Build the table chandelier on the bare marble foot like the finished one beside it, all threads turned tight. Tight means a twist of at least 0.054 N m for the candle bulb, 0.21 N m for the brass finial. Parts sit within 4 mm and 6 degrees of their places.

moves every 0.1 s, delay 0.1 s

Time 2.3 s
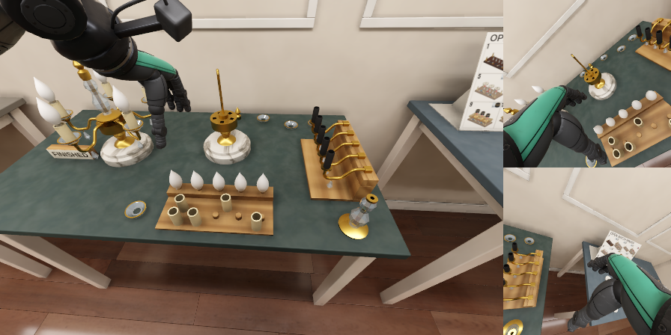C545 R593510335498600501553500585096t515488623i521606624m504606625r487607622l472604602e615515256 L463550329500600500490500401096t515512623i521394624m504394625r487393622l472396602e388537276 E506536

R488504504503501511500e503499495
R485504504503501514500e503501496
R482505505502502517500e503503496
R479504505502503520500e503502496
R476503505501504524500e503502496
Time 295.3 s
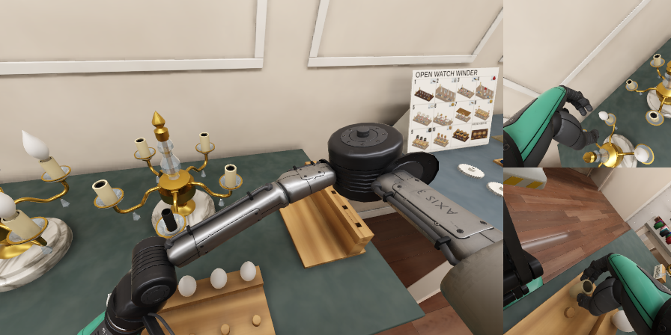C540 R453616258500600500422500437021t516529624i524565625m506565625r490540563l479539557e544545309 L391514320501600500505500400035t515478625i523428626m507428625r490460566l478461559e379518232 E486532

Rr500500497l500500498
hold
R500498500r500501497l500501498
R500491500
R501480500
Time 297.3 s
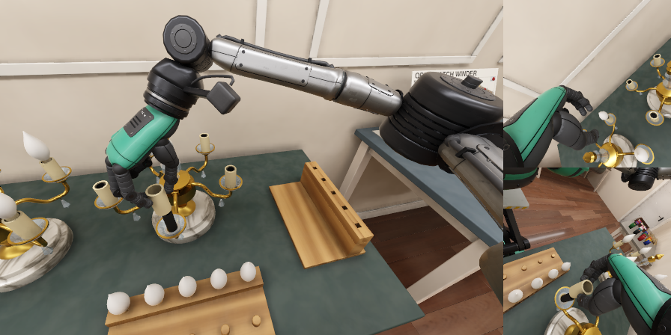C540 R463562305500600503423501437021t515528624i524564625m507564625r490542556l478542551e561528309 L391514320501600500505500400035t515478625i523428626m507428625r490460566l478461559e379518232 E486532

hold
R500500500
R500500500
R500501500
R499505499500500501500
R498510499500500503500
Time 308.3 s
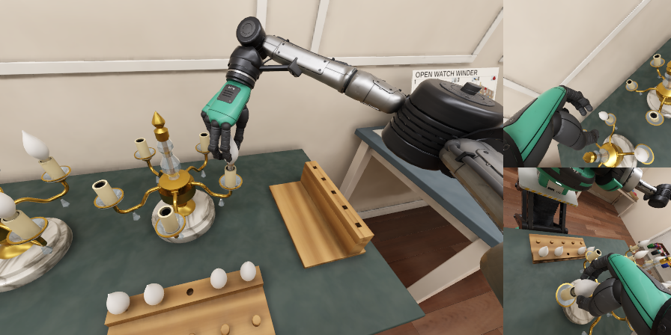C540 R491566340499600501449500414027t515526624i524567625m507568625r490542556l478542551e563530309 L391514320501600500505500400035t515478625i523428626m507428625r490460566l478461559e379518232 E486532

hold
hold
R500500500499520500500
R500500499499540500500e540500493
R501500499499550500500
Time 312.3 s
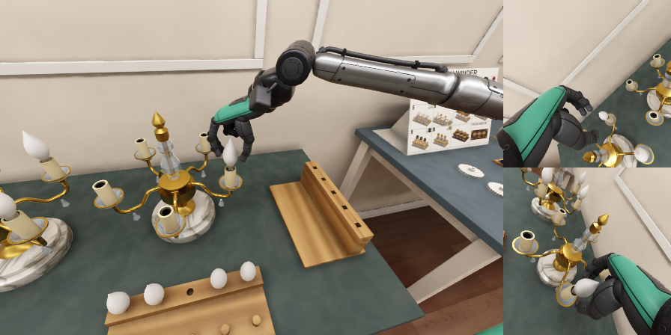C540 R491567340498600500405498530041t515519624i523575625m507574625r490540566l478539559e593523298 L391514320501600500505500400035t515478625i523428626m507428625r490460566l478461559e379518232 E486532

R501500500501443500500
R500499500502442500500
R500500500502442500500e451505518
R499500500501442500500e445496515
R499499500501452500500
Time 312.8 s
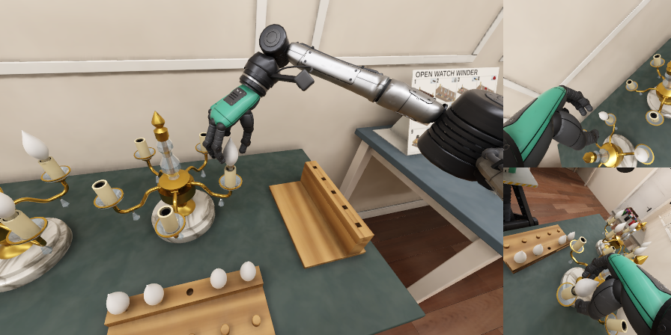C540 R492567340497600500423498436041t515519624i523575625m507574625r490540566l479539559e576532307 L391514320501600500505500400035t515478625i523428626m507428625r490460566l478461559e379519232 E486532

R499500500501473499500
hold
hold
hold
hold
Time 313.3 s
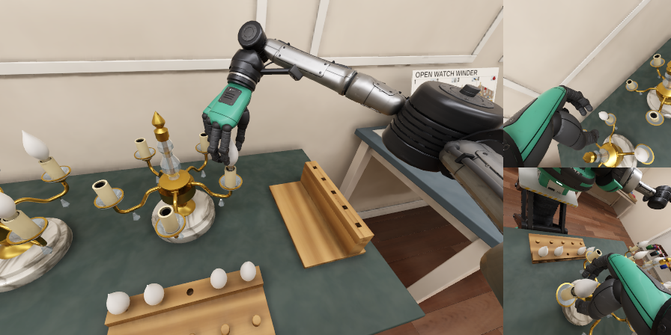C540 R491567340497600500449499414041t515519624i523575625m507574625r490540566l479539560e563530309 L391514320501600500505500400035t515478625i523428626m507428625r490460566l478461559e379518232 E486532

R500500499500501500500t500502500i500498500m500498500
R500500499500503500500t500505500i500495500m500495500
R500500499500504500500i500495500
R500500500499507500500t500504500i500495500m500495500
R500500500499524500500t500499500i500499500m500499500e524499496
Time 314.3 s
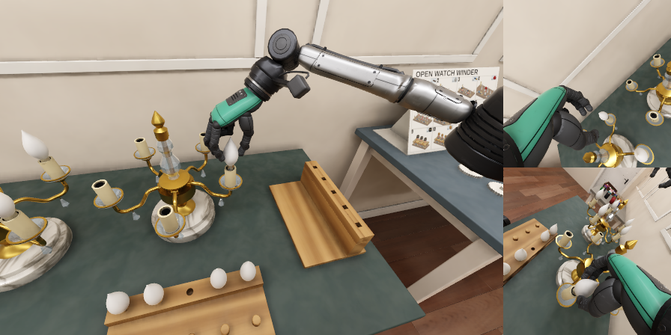C540 R491567340498600500402498482028t515526624i523569625m506569625r490540563l479539557e583529304 L391514320501600500505500400035t515478625i523428626m507428625r490460566l478461559e379518232 E486532

R500500499499554501500r500500497l501501498
R500500499499552501500r500500497l500500498e510478490
R500500499499551500500t502512497m500492498r500500497l500500498
R499500499499550500500
R499500500499552500500r500501498l500501498
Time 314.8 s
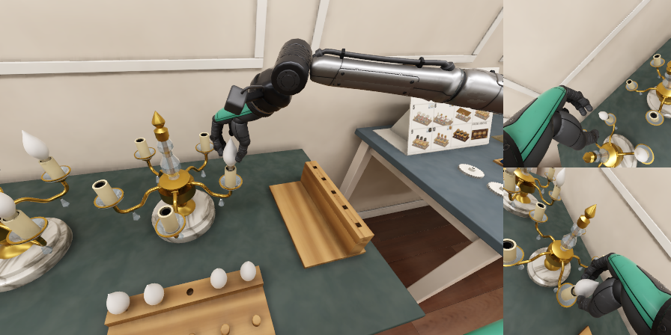C540 R491567339498600499427499568028t514526624i524568625m507568625r491540559l479540553e592520298 L391514320501600500505500400035t515478625i523428626m507428625r490460566l478461559e379518232 E486532

R499501500499555500500
R499500500500549500500e466483511
R500500500500529499500r499501499l500501499
R500500500500510499500
hold
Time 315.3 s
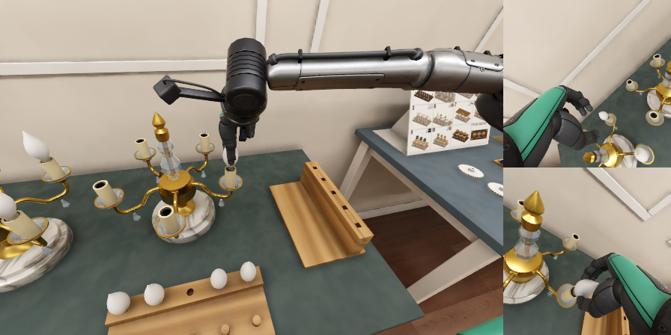C540 R491567340497600500489500599028t514525624i523568625m507568625r490541557l478541551e581513302 L391514320501600500505500400035t515478625i523428626m507428625r490460566l478461559e379518232 E486532

Rt502513497i499494499m499493498r500501499
Rt501508499i500496500m500496499
R500500500500499500500t500501500i500499500m500499500r500500501
R500501500501489500500t500499500i500501500m500501500r500499501
R500501499501468500500t500499500m500502500
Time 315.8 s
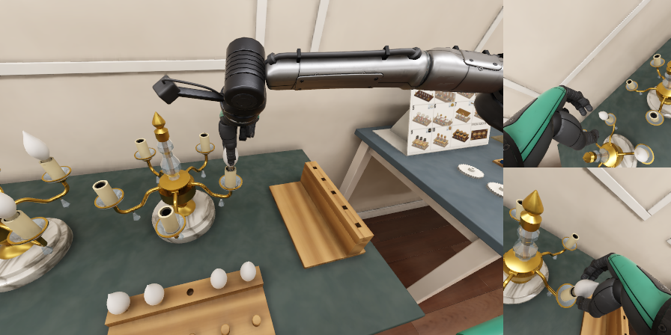C540 R491567340498600500488500599029t515524624i524568625m506568625r490542557l478542551e580513302 L391514320501600500505500400035t515478625i523428626m507428625r490460566l478461559e379518232 E486532

R501501499501452500500t500498500i500502500m500502500e531516489
R502500499501447500500t500498500i500503500m500502500
R501499500501448501500t500497500i500504500m500503500
R500498500502450501500m501503500e509515498
R500499500502451501500m500503500l500500501
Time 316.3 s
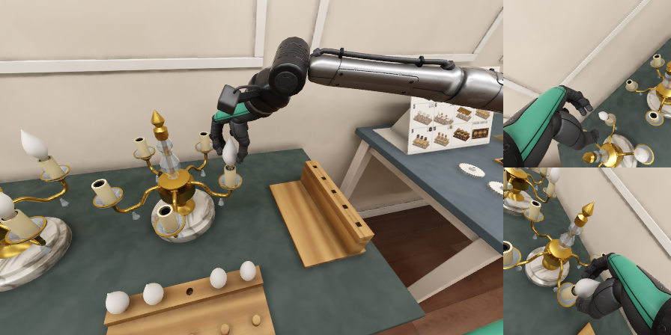C540 R491567339498600499419499559037t514521624i524573625m506573626r490541557l478542551e592520298 L391513320501600500505500400035t515478625i523428626m507428625r490460566l478461559e379518232 E486532

R501499500501449501500r500500502l500499504e490524510
R501500501501445500500r500499506l500499503
R500500501502442500500t500499500i500501500l501498505
R499499501502441500500l500500503
R500500500501441500500r500500502l500500503e449504518
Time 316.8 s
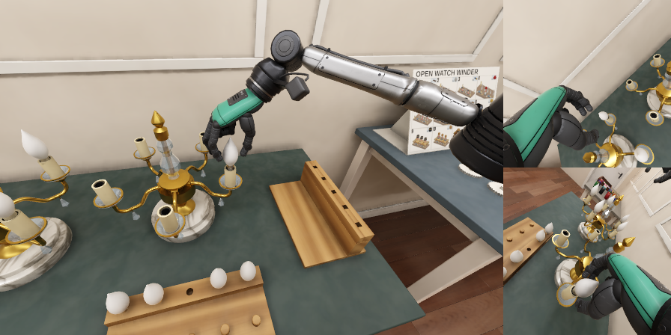C540 R492567339498600500402498479040t514520624i524574625m506575626r490540562l478540555e585530303 L391514320501600500505500400035t515478625i523428626m507428625r490460566l478461559e379518232 E486532

R500499499502441500500r500500502l500500502e444495515
R500499499502456500500t501500500r500500502
R500499500501478499500r500500502
R501500500l501500501
hold
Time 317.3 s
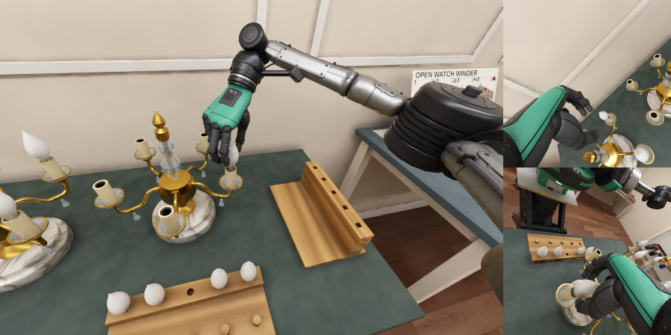C540 R491567339497600500449498414040t515519624i524575626m506575626r490540566l478540559e564531309 L391514320501600500505500400035t515478625i523428626m507428625r490460566l478461559e379518232 E486532

Rl500499501
hold
Rt500503500i500496500m500496500
R500499500500501500500t500505500i500495500m500494500
R500499501500503500500i500495500m500494500
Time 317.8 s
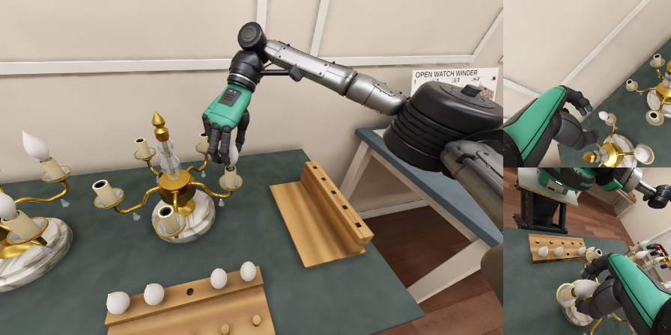C540 R491567339497600500449499414039t515520624i524574626m506574626r490540566l478539560e564530309 L391514320501600500505500400035t515478625i523428626m507428625r490460566l478461559e379518232 E486532

R500500501500503500500t500504500i500496500m500496500
R500500500500508500500t500502500i500498500m500498499
R500500500499527500500t500507498i499496499m500496498r500500498l501501498e528498495
R500500500499546500500t501513497i499495498m500494497r500500497
R501500499498556500500t501513497i499494498r500500497l501500497
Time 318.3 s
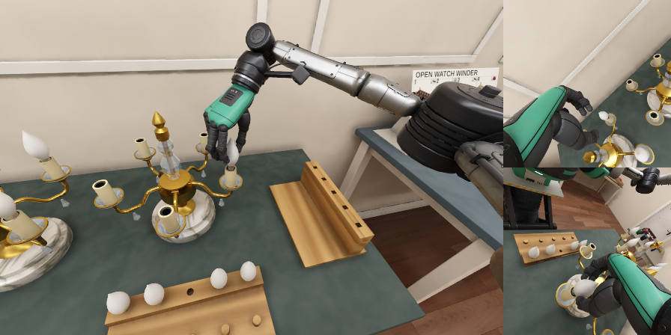C540 R491567340498600500428499431029t515525624i524568625m506568625r490540565l479539559e569530308 L391514320501600500505500400035t515478625i523428626m507428625r490460566l478461559e379518232 E486532

R501500499498557501500t501513497i499493498m500494498r500500497l501500497e549493481
R500500499499556501500r500500497
R500500499499554501500r500500497l500500498
R500500499499551501500r500500497l500500498
R500500499499549501500e511480490
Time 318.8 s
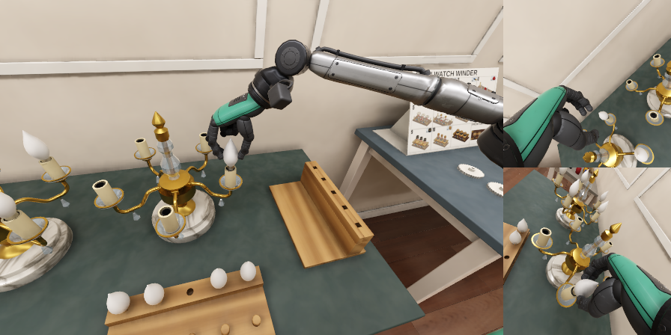C540 R491567340498600500402498521028t515525624i523568625m507568625r490540560l479539555e590526300 L391514320501600500505500400035t515478625i523428626m507428625r490460566l478461559e379518232 E486532

R499500499499549500500r500501497l500501498
R499501499499550500500
R499501500499551500500
R499501500499554500500t502513497r499501499l500501499e469480510
R499500501499550500500
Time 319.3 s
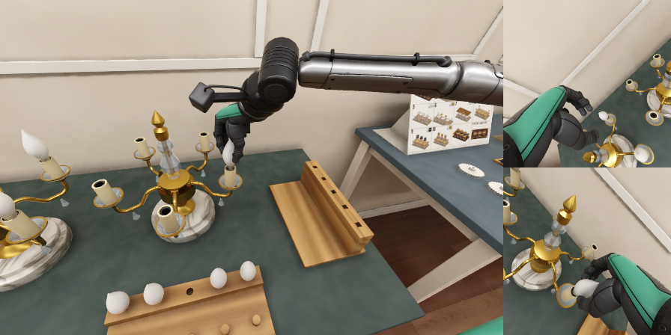C540 R491567339497600499446499584028t515525624i523568625m507568625r490541557l479540552e589517299 L391514320501600500505500400035t515478625i523428626m507428625r490460566l478461559e379518232 E486532

R499500501500531499500
Rr500502499l500501499
R500501500500502499500
hold
hold
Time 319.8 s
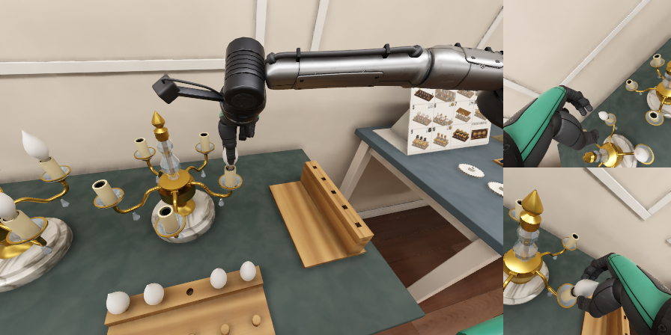C540 R491567340497600500489500599028t514525624i523568625m507568625r490543556l478542551e580512302 L391514320501600500505500400035t515478625i523428626m507428625r490460566l478461559e379518232 E486532

R499501500500499499500t502509498i500496499m499496499
R500501500500494500500t500502500i500499500m500499500
R500501499501475500500t500499500i500501500m500501500
R500501499501455500500t500499500i500502500m501502500e530514490
R501501499501447500500t500498500i500502500m500502500
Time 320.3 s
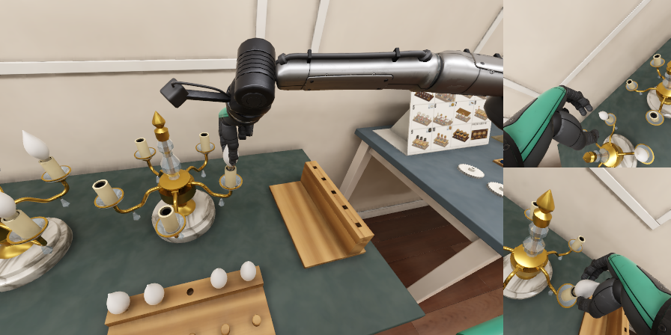C540 R491567340498600500468500595030t514524624i524569625m506569625r490543556l478542551e583514301 L391514320501600500505500400035t515478625i523428626m507428625r490460566l478461559e379518232 E486532

R501500500502447500500t500498500i500502500m500502500
R501499500502449501500t500497500i500503500m500503500
R500498500501450501500i500502500e504514501
R500498501501450501500i500502500m500502500r500499502l500499501e495522507
R500498501502446501500t501499500r500498506l501497503
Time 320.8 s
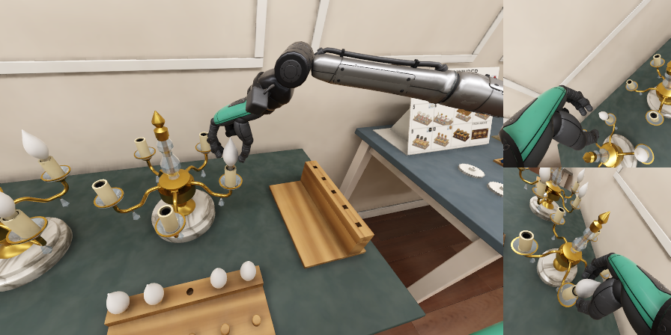C540 R491567339499600500405499532038t514521624i524573625m507573625r490543556l478542551e592522298 L391514320501600500505500400035t515478625i523428626m507428625r490460566l478461559e379518232 E486532

R501501500501443500500t501499500i500501500r500499504l501498506
R500500501501442500500i500501500r500497504l500499504
R500500500501441500500r500498504l500500502
R500499500502441500500l500500502e446499516
R499499499501450500500m500501500e451492510
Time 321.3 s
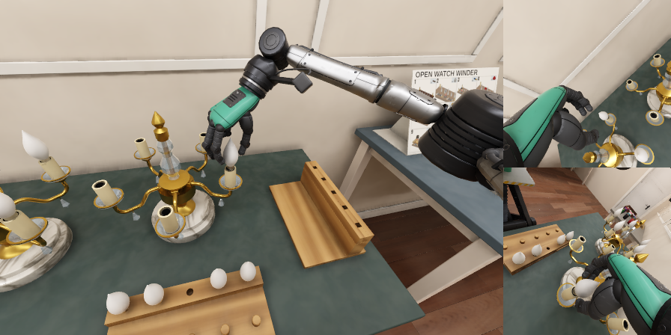C540 R491568339497600500422498437039t515520624i524574625m507574625r490539563l478540556e576532306 L391514320501600500505500400035t515478625i523428626m507428625r490460566l478461559e379518232 E486532

R500499500501471499500r500500502
R501499500r500501502l501500502
hold
hold
hold
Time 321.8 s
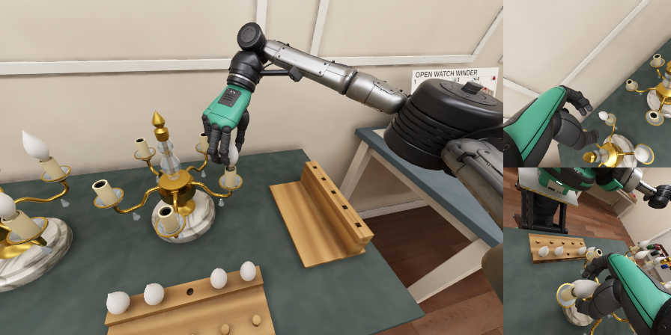C540 R491567339498600500449499414040t515520624i524574625m507575625r490540566l479540559e563530309 L391514320501600500505500400035t515478625i523428626m507428625r490460566l478461559e379518232 E486532

R499500500500501500500t500501500i500499500m500499500
R499500500500503501500t500504500i500496500m500495500
R500499500500504501500
R501499500500507500500t500504500i500496500m500495500
R500500500499524500500t500503500i500496500m500496500
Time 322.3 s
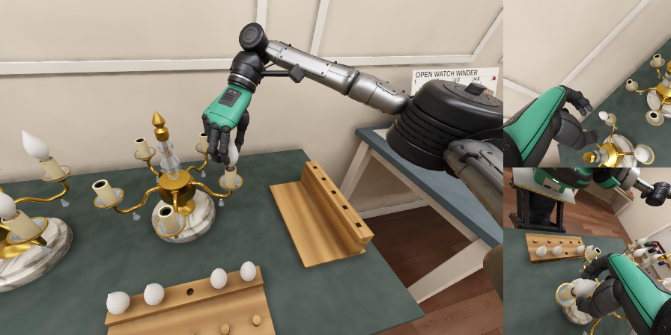C540 R491567340497600500445498416033t515523624i524571625m507570625r490540566l479540559e564530309 L391514320501600500505500400035t515478625i523428626m507428625r490460566l478461559e379518232 E486532

R500500500498544500500t500501500i500501500m499500500e542499491
R501500499498555500500t501506499i500499500m500499499r500500498l500500499
R501500499499557500500t502511497i499496499m500496498r500500497l500500497
R500500499499556501500t502512497i499494499m500494498r500500497e541488481
R499500499499554501500t501512497i499493498m500493498r500500497l501500498
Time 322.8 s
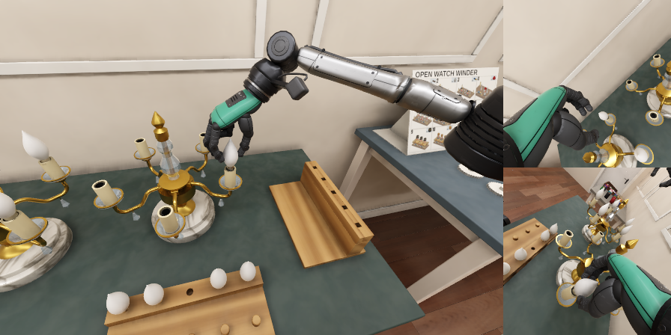C540 R491568340499600500402499482028t515526624i524569625m506569624r490540564l479540557e583529304 L391514320501600500505500400035t515478625i523428626m507428625r490460566l478461559e379518232 E486532

R499500499499552501500r500500497l501501498
R499500499499550501500i499494499r500500497l501501498
R499500499499549501500r500500497l500500498e502481495
R499501500499549500500r500500497l500500498
R499501500499550500500e481480505
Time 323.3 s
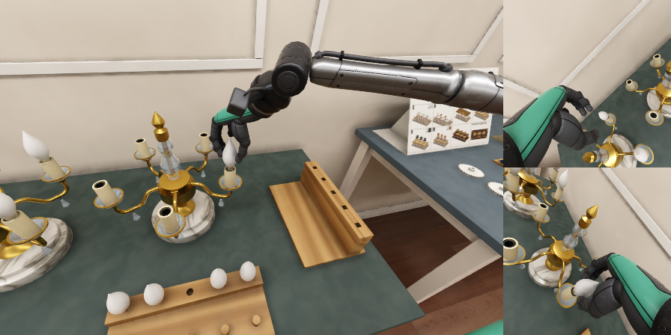C540 R491568340497600499419498559028t514525624i523568625m506568624r490540560l479540554e592520298 L391514320501600500505500400035t515478625i523428626m507428625r490460566l478461559e379518232 E486532

R498501500499554500500t503513498r500501498l500501498
R498500501499551499500
R499500501500533499500
R499501501500513499500r499501499l500501499e487493503
hold
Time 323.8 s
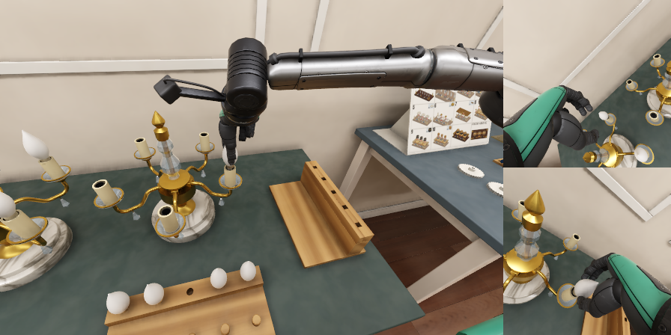C540 R491567340497600500487500599028t513525624i523568625m506568624r490541557l479541552e581512301 L391514320501600500505500400035t515478625i523428626m507428625r490460566l478461559e379518232 E486532

hold
Rr500502499
hold
Rt502508498i500496499m500496499r500501500
R499501499500498499500t501502500i500499500m500499500r500499500
R499502499500491499500t500499500i500501500m500501500
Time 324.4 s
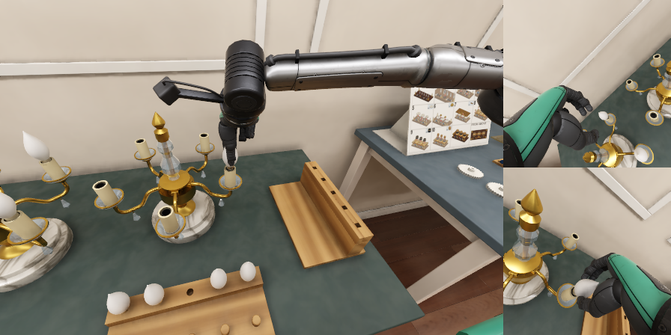C540 R491568340497600500489500599028t514525624i524568625m506568625r490543556l478542551e580512302 L391514320501600500505500400035t515478625i523428626m507428625r490460566l478461559e379519232 E486532

R499502499501471499500t500499500i500502500m500502500r500499500
R499502499501453500500t500499500i500502500m500502500
R501500499501447500500t500498500i500503500m500502500e530517489
R502499500502448500500t500496500i500504500m500503500
R501498501502449501500i500503500m500503500
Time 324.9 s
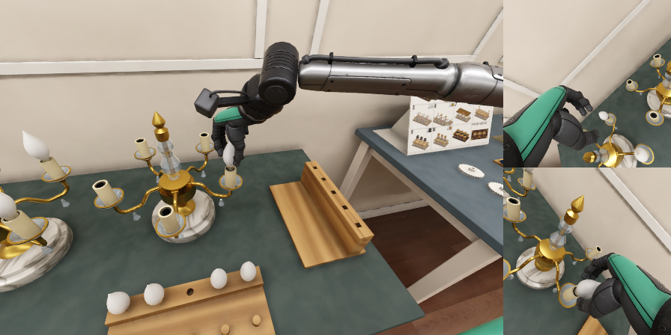C540 R491568339499600499432500574035t513522624i523572625m506572625r490542556l478542551e589517298 L391514320501600500505500400035t515478625i523428626m507428625r490460566l478461559e379518232 E486532

R500498501501450501500r500499502l500499501
R500499501501449500500t501499500r500497503l500498504
R501499500501447500500r500499506l500499503
R501500500501445501500t501500500r500500504l501499505
R500500501501443501500t501500500i500501500r500500503l500500503
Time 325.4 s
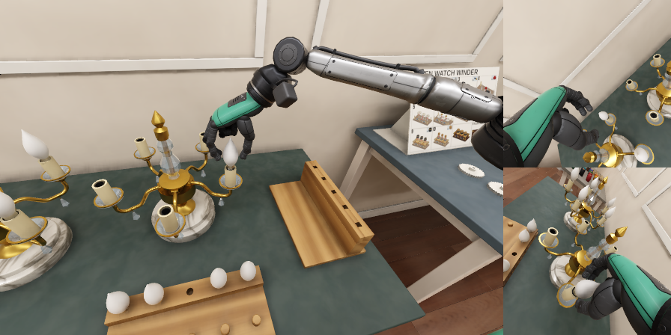C540 R491567339499600500400499502040t514519624i524574625m506574625r490539560l478541554e589526301 L391514320501600500505500400035t515478625i523428626m507428625r490460566l478461559e379518232 E486532

R500500501502441500500r500500502
R499499500502441500500r500500502l500500502e445500515
R499499499501452499500r500500502
R500499499501473499500r500500502
R501500500l501499501
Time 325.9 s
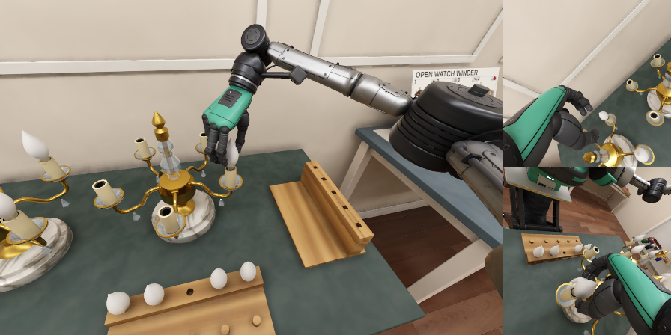C540 R491568339497600499442498418040t515519624i524575625m506574625r490540564l478540558e566530309 L391514320501600500505500400035t515478625i523428626m507428625r490460566l478461559e379518232 E486532

hold
hold
hold
R500499500500502500500t500502500i500498500m500498500
R500499500500503500500t500505500i500495500m500496500
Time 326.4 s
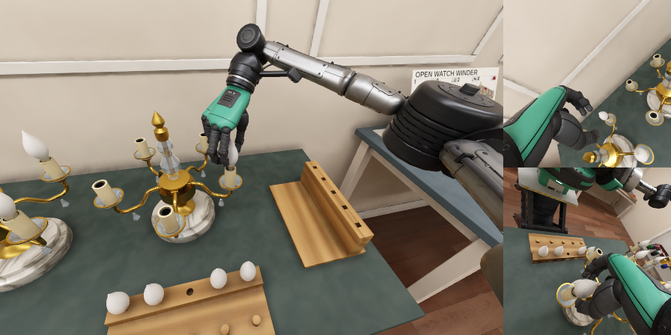C540 R491568340498600500449499414040t515519624i524575625m506574625r490540566l479539559e563530309 L391514320501600500505500400035t515478625i523428626m507428625r490460566l478461559e379518232 E486532

R501499500500503500500m500496500
R501499500500507500500t500504500i500495500m500496500e507497499
R501500500499525500500t500501500i500499500m500501500
R501500500499544500500t501505499i500498500m500499500r500501499l500500499e545498490
R501501499498555500500t501511498i499496499m500496499r500500497l500500497
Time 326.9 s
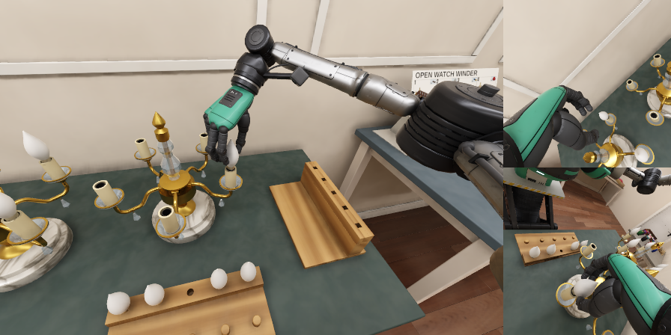C540 R491568340498600500435499424031t515523624i524569625m506570625r490540566l479539559e568530308 L391514320501600500505500400035t515478625i523428626m507428625r490460566l478461559e379518232 E486532

R501500499498558501500t501513497i499494498m500494498
R500499499499556501500r500500497l501500497e542487480
R500500499499554501500t502513497i499492498m500493498r500500497
R499500499499551501500r500500497l501501498
R499500499499550501500r500500497l500500498
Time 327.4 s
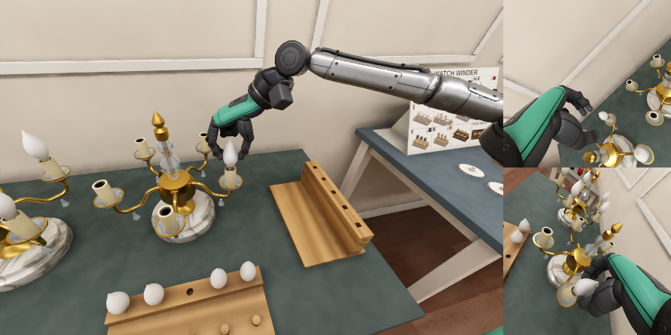C540 R491568340498600499402498520028t514526624i523569625m506569625r490540561l479539555e590525300 L391514320501600500505500400035t515478625i523428626m507428625r490460566l478461559e379518232 E486532

R499500499499549500500e502479494
R499500500499549500500r500501498l500500498
R499500500499550499500
R498500500499554499500e469480510
R498500501500552500500r499501499l500501499
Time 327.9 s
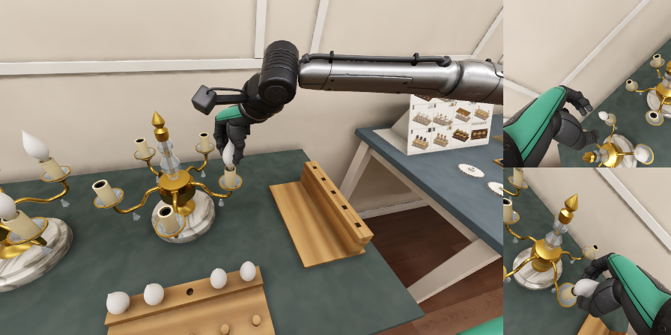C540 R491568340498600499452500588028t514526624i523568625m506568625r491540558l479540552e589516298 L391514320501600500505500400035t515478625i523428626m507428625r490460566l478461559e379518232 E486532

R499500501501533500500
R499500501500513499500
R500501500r500501499l500501499
hold
Rt502509498i500495499m500496499
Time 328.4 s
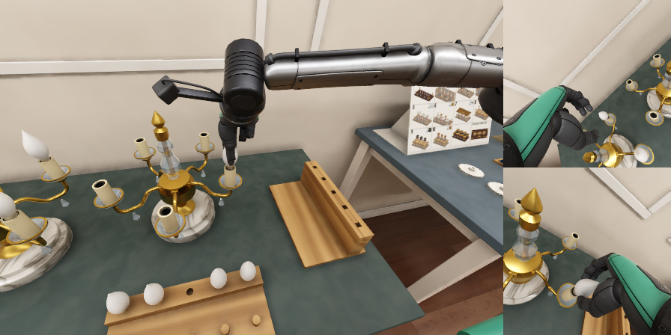C540 R491568340497600499490500599028t514526624i523568625m506568625r490542556l478541551e579511301 L391514320501600500505500400035t515478625i523428626m507428625r490460566l478461559e379518232 E486532

R499501500501498500500t500503500i500499500m500499500
R499501500501492500500t500499500i500501500m500501500r500499501l500499501
R500501499501473499500t500499500i500502500m500501500e521505493
R500501499501455499500t501499500i500502500m500502500
R501500500501448500500t500498500i500503500m500502500
